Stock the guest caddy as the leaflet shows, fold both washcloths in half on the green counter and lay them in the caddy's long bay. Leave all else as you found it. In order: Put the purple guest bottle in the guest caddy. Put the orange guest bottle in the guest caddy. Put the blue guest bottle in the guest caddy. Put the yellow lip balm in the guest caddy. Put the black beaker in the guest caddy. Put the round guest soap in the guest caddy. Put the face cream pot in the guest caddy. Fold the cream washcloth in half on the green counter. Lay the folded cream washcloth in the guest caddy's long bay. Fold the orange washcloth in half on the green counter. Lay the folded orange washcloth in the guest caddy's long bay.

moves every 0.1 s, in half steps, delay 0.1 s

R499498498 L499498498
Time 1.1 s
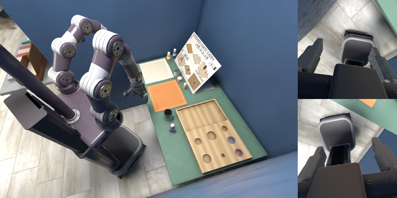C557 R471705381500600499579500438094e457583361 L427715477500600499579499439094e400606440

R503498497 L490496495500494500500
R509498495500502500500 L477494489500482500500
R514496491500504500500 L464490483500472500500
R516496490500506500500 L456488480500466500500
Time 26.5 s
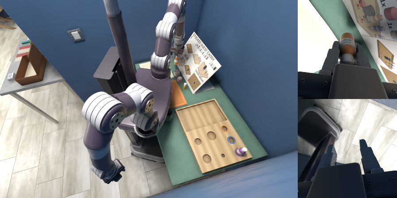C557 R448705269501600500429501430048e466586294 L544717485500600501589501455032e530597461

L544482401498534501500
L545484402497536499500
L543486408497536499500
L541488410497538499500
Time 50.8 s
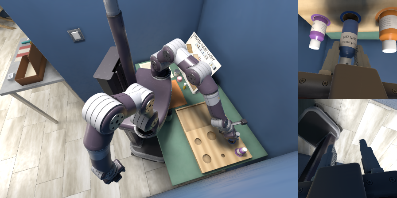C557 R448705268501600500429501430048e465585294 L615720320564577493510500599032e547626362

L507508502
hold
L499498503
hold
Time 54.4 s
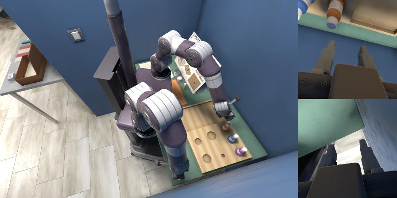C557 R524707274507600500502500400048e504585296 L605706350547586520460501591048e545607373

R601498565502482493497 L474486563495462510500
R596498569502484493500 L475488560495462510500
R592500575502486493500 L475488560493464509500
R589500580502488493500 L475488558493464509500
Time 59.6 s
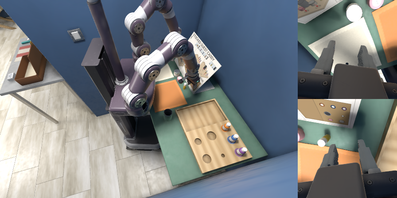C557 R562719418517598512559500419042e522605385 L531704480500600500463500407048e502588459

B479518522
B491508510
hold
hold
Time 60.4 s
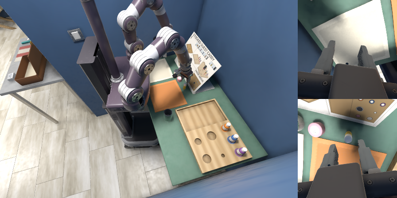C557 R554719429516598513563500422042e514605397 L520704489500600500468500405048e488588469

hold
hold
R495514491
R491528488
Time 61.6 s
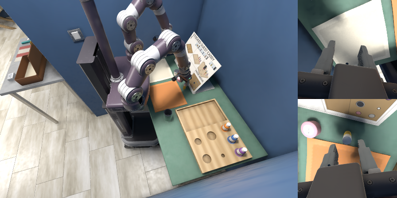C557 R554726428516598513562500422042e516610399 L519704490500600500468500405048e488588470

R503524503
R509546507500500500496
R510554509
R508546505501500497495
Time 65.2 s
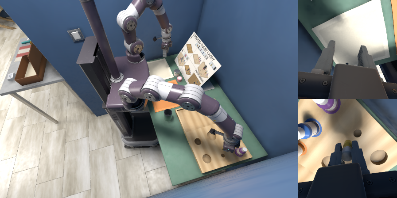C557 R597723301518598494460501408020e534625329 L520704489500600500468500405048e488588470

R506520475
hold
R498498501
R498498501500500500500
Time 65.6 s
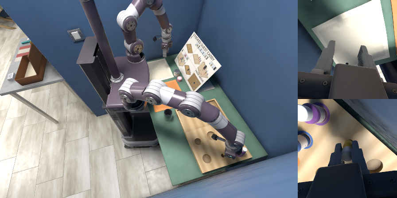C557 R598727296519598492457501410020e535633326 L520704489500600500468500405048e488588469

hold
hold
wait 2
R499496503
R500496504
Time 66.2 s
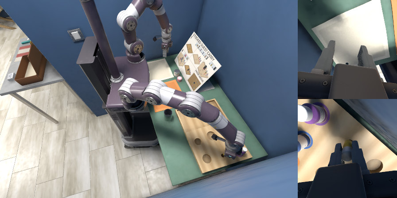C557 R598727295519598492457501410020e535633326 L520704489500600500468500405048e488588470

hold
hold
hold
R491496499
R484494497
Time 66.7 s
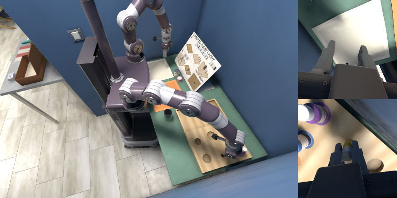C557 R598727296519598492457501410020e535633326 L520704489500600500468500405048e488588470

R487494499
hold
hold
hold
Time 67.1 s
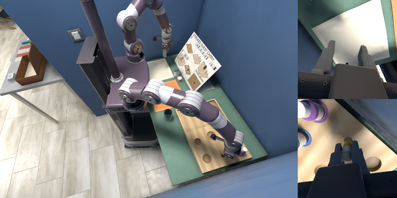C557 R596726296519598492457501410020e534631326 L519704489500600500468500405048e488588470

R498512501
R498526501
R498530501
R498526501
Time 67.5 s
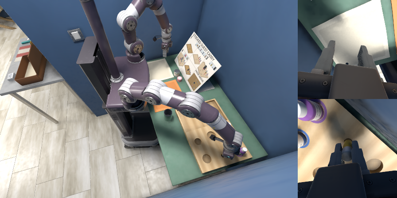C557 R596730296518598492457501410020e535633326 L519704489500600500468500405048e488588470

R498526501
R498526501
R498514501
hold
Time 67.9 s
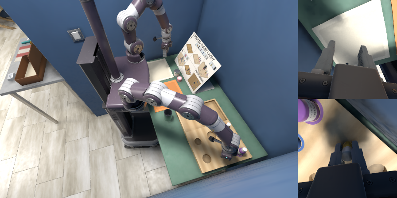C557 R596736295519598492457501410020e535638325 L519704489500600500468500405048e488588470

R496502501
hold
R496502501500500500514
R498500501
R498498501
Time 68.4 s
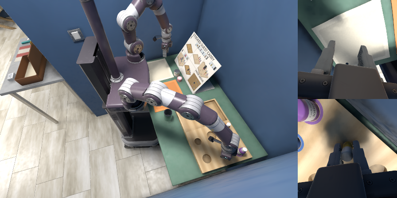C557 R596736296519598492457501410034e535638325 L519704489500600500468500405048e488588470

R498492501
R496486501
R495466504501502502500
R488444509501504502500
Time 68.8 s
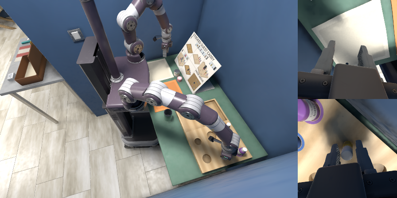C557 R596735296519598492457501410034e535637325 L520704489500600500468500405048e488588470

R469432526501506502500
R445432546503510503500
R429444560504512505500
R422458565504514505500
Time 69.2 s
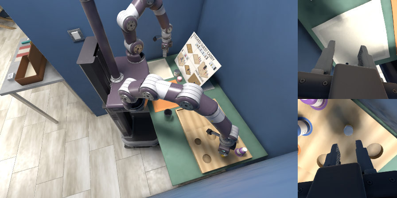C557 R588721302517598492452501412034e531622329 L520704489500600501468500405048e488588470

R417468569504516505500
R417476571505516507506
R416482572505516509500
R414484572505516509512
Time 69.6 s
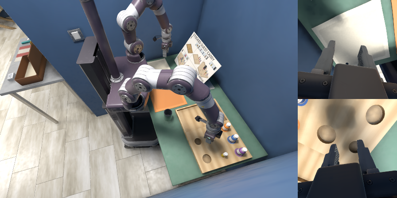C557 R572715316513599492443501418040e524606336 L519704489500600500468500405048e488588470

R413488575505518507500
R414492572505516507514
R414496572507514506500
R413498575507512506511
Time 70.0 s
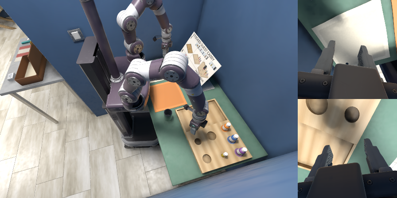C557 R554713332508599494434501425065e516597344 L519704489500600500468500405048e488588470

R414500574507508506500
R414504574507506506504
R414508572507502506500
R416512572505496507500e488492536
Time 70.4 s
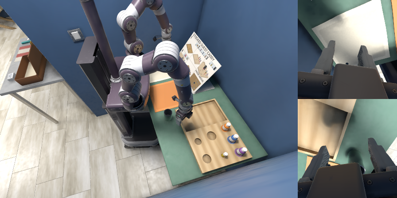C557 R536714347504600497429501429080e509592352 L519704489500600500468500405048e488588470

R416520572504490505500
R422528567504488505500
R440534552503488503500e495524532 Le501500502
R461534532503492501500
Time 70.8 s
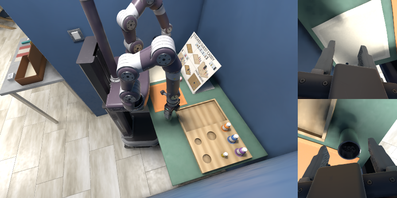C557 R520718361501600499434500424080e507592360 L519704489500600500468500405048e489587470

R480522514503496501500
R491508505
Re482506498
Re473506497
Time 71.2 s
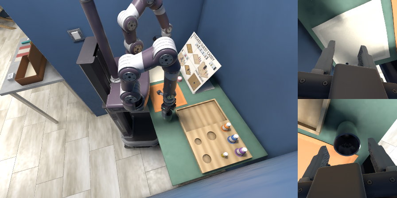C557 R517722364501600500437501423080e509595363 L519704489500600500468500405048e489587470

hold
R497500499
R497504499500500500493
R498520501
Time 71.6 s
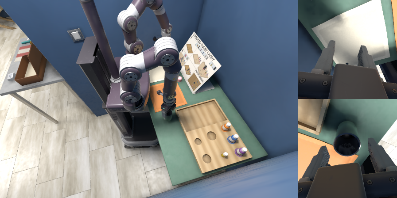C557 R517722364500600501436501423080e510595363 L519704489500600500468500405048e489587470

R498538501500500500492e537538503
R498544501e546544502
R500540500500500500496e537542501
R500526500e520526501
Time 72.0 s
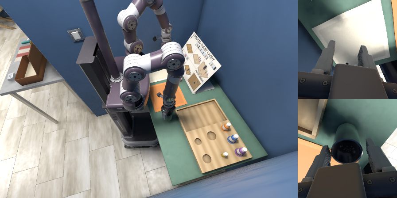C557 R517730364500600500437500423068e516602364 L519704489500600500468500405048e489587470

R499510498499502498483
hold
R497502499
hold
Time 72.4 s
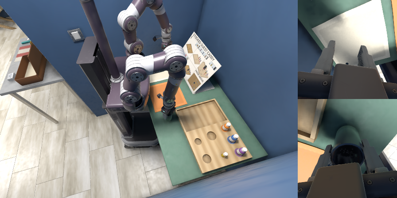C557 R517732364501600500436500423057e519605364 L519704490500600500468500405048e489587470

R497502499502500499493
R497502499502500499504
hold
hold
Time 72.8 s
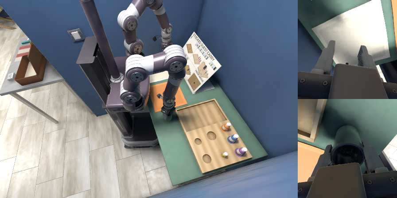C557 R517732364501600500436501423057e519605364 L519704489500600500468500405048e489587470

hold
Re513504500 Le499500498
hold
hold
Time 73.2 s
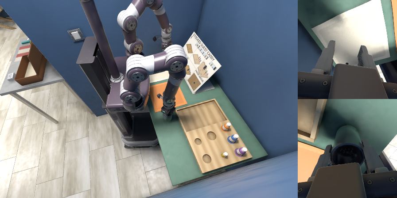C557 R517732364501600501436501423057e519605364 L519704489500600500468500405048e489587470

hold
L497498499
hold
R499498498
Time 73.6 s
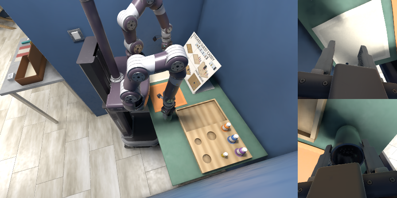C557 R517732364501600500436501423057e520605364 L519704490500600500468500405048e489587470

R501476497500498500500
R510448492
R532432482500498500500
R552432472
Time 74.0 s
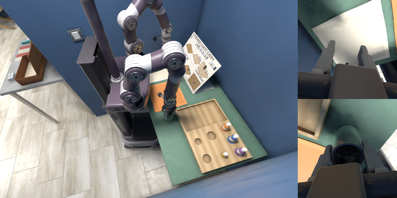C557 R519726363501600501437501423057e516600363 L519704489500600500468500405048e489587470

R549452471500498500500
R536474476500498500500
R527486481500496500500
R525488487
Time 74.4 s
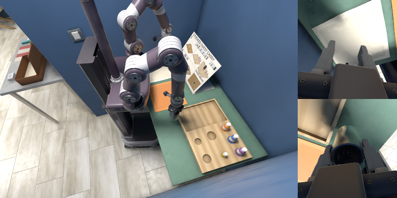C557 R528717358501600500438500422057e513592359 L519704489500600500468500405048e489587470

R523488487500498500500
R525488487502498499500
R528486483500496500500
R551482471499492498500
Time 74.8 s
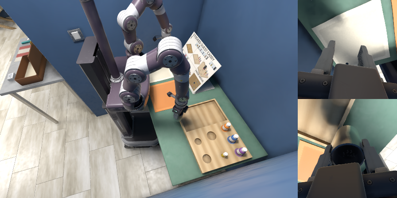C557 R533715355500600501440501420057e513591356 L519704489500600500468500405048e489587470

R577478459499486498500
R591482452500482500500
R594486448500478500500
R592490449499478498500
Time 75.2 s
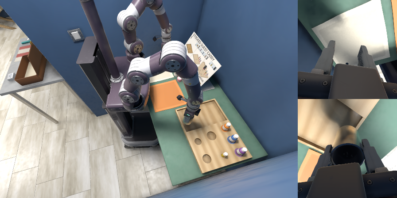C557 R550712347500600501449501414057e516592352 L519704489500600500468500405048e489587470

R593494451497478497500
R593500451497478497500
R593506451499478498500
R593516451499480498500
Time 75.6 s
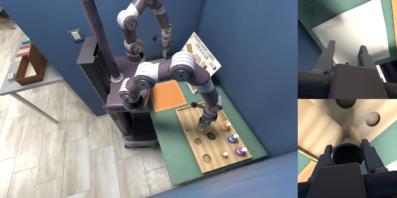C557 R570711336500600501463500407057e524600347 L519704489500600500468500405048e489587470

R585526454499482498500
R562534466499488498500
R537534480499492498500
R514522493
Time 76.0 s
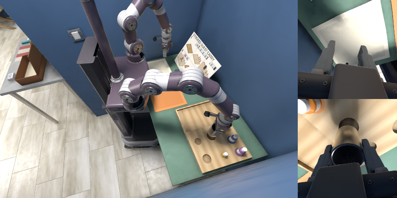C557 R586717328499600501474501403057e533614342 L520704489500600500468500405048e489587470

R502506499
R498498501499500498500
hold
hold
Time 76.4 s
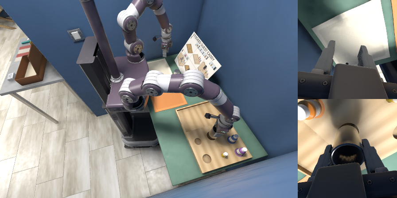C557 R587719327501600501475501403057e535617341 L519704489500600500468500405048e488587470

R498506501
R496512500
R493514498
R493514498
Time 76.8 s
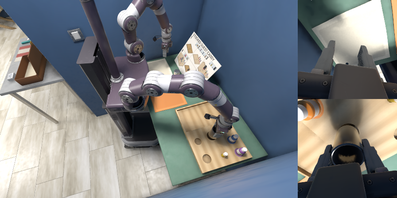C557 R587721327500600501475501403057e535618341 L519704489500600500468500405048e489587470

R496516500
R498518501
R498520501
R498522501
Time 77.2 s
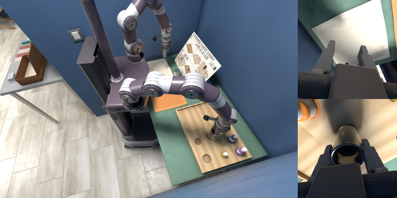C557 R586726327500600501475501403057e536620340 L519704489500600500468500405048e489587470

R498522501
R498522501
R498524501
hold
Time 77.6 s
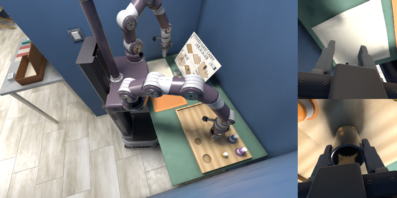C557 R585728327501600500475501403058e537623340 L519703490500600500468500405048e489587470

hold
hold
R502500499
R502488499
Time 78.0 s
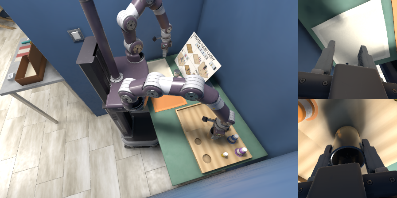C557 R586729327501600500475501403057e537624340 L519704489500600500468500405048e489587470

R503478501
R500470500
R496478501
hold
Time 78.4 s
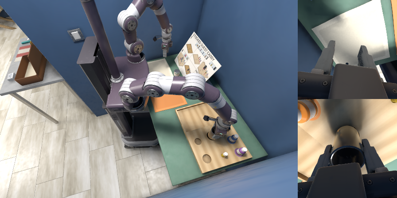C557 R586725327501600500475501403057e536621340 L520704489500600500468500405048e489587470

hold
hold
hold
hold
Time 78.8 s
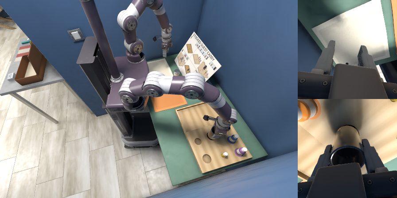C557 R586725327501600501475501403057e536620340 L520704489500600500468500405048e489587470

R496504500
R495514498
R495520498
R497520499
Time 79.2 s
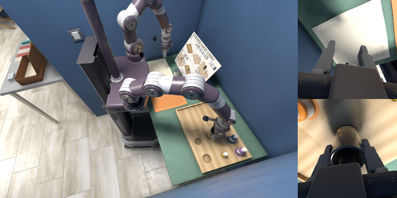C557 R586727327501600501475501403057e536621340 L519704489500600500468500405048e489587470

R498520501
R498520501
R498512501
hold
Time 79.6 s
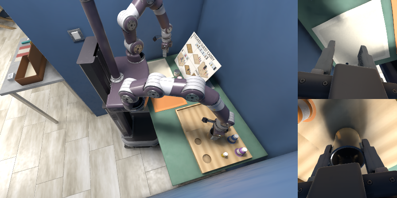C557 R586732326500600501475501403057e538625340 L519704489500600500468500405048e489587470

hold
R496500501500500500515 L492498503500490500500
R498498501 L488496507500478500500
R498496501 L483494511500470500500
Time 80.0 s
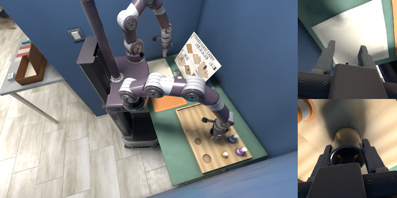C557 R586732327500600500475500403072e538625340 L519703490500600500473500404048e488587470

R498486501e500502500 L483492513500466500500e496490508
R495464504e491476503 L483494511500464500500e498492507
R493438511500496500500 L484496510500462500500e496494506
R486424537500490500500e492464507 L484496510500462500500e495496504
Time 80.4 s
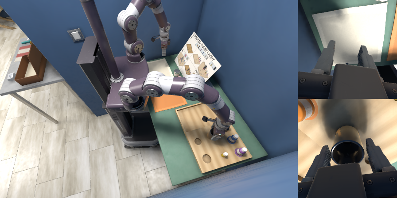C557 R585727327501600500475501403072e537623340 L516702492500600500498500400048e487586471

R477426566500484500500 L484496510500464500500
R469442590500478500500 L484496510500464500500
R468458604500474500500 L486496509500464500500
R466478611501472502500 L486498507500464500500
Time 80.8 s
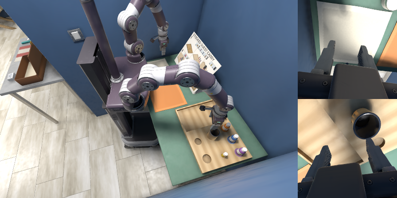C557 R581714342501600500488500401072e531610348 L513702494500600500525500403048e485585472

R464488611501472502500 L488496507502464499500
R464494611500470500500 L488496507502464499500
R464498611502468499500 L488496507500464500500
R465502613503466501500 L486496507499464498500
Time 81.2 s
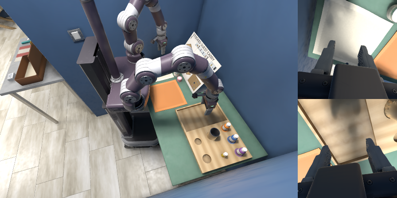C557 R575711362501600499506499400072e526603361 L511701495500600501546501411048e484585472

R465508613503466501497 L488496507499464498500
R464512611501466502500 L488498507500464500500
R466514611500466500500 L488498507500464500500
R466516611502466499500 L488498507500464500500
